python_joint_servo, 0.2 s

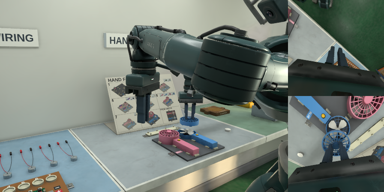R joints 101 48 -115 119 -92 72 -46, 386 -187 93, 0 -1 -100, 90 44 0, 20. L joints 107 73 -93 117 100 -99 44, 380 328 233, 1 0 -100, 0 100 0, 12. Torso joints 385. Base. Camera 120 847 417, 44 -88 -21, -89 -45 1
right.servo_j([1.763, 0.834, -2.002, 2.078, -1.601, 1.265, -0.801])
right.gripper.move(0.020)
left.servo_j([1.864, 1.281, -1.629, 2.044, 1.742, -1.726, 0.772])
left.gripper.move(0.012)
torso.move(0.385)
base.move(0.000, 0.000, 0.000)

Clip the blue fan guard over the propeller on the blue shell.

right.servo_j([1.732, 0.745, -1.983, 2.065, -1.617, 1.248, -0.789])
right.gripper.move(0.016)
left.servo_j([1.863, 1.282, -1.630, 2.045, 1.741, -1.724, 0.772])
